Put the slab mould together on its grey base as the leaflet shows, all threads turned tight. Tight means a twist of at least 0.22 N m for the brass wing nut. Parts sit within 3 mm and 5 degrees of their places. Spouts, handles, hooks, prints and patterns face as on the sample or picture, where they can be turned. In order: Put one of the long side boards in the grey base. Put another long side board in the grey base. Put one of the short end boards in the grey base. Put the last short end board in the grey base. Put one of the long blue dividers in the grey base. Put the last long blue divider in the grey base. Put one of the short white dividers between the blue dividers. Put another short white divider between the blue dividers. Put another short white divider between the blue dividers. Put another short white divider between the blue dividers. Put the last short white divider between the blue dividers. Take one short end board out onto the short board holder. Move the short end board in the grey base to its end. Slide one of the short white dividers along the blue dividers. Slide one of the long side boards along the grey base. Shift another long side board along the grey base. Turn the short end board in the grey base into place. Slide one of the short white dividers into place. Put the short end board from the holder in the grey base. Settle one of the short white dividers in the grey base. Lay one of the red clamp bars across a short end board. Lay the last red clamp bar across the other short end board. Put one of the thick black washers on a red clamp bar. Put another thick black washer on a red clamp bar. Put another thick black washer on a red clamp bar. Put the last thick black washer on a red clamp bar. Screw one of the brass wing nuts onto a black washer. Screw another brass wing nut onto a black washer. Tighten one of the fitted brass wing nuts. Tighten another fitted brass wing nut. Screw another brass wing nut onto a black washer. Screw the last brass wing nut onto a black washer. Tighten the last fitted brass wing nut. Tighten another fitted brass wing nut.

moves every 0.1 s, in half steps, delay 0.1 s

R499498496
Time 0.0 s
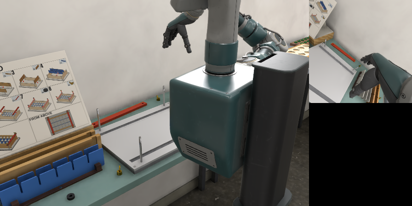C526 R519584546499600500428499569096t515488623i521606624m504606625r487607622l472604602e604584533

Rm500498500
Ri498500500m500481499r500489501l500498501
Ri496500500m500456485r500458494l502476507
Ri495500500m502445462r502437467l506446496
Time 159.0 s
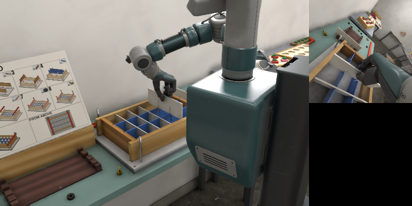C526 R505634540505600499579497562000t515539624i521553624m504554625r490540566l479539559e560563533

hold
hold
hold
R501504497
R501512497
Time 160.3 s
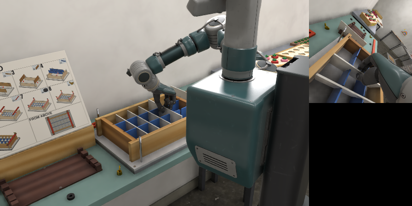C526 R505648540505600499579497562000t515539624i521553624m504554625r490540566l479539559e557569534

R501508497
hold
R499500496
hold
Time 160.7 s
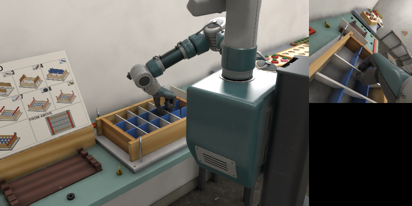C526 R505651540505600499579497562000t515539624i521553624m504554625r490540566l479539559e557570534

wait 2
Rt500501500i500499500m500501500
Rt500501500i500499500m500499500
R501496497t500499500i500501500m500501500
Rt500499500i500501500m500501500
R499494498t500498500i500502500m500502500
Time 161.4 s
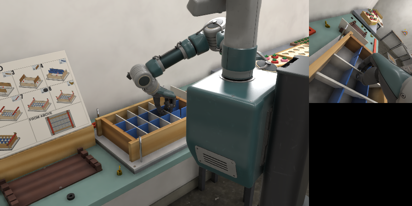C526 R505651540505600499579497562002t515537624i522554624m504555626r490540566l479539559e556570534

R499490498i500502500m499503500
R501478497i500502500m500503500
R502464499t500498500i501502500m501503500
R507454508i501503501m502503500
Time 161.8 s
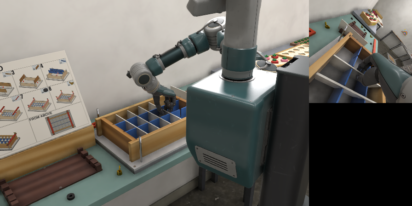C526 R505649540505600499579497562007t515536624i522556624m503558625r490540566l479539559e557569534

R512454519t500498500i502503501m502502500
R521460540501498502500m502501500
R531472557e544488501
R539488576i500501500e549496501
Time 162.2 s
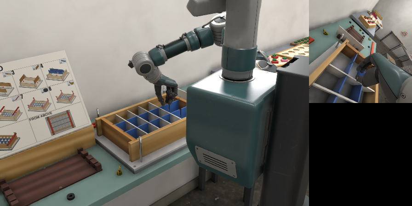C526 R508639545505600499578497562012t515534624i523560625m506560625r490540566l479539559e563566534

R543498589503500501500e547506502
R547506594503498503500e547512502
R547506596503498503500e538510501
R547508596503500503500
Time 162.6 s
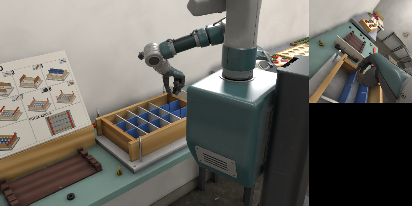C526 R517639565503600499578498563012t515533624i523560625m506560625r490540566l479539559e573566534

R547510594
R546514586501500504500e524530503
R542518575e520530502
R535518556
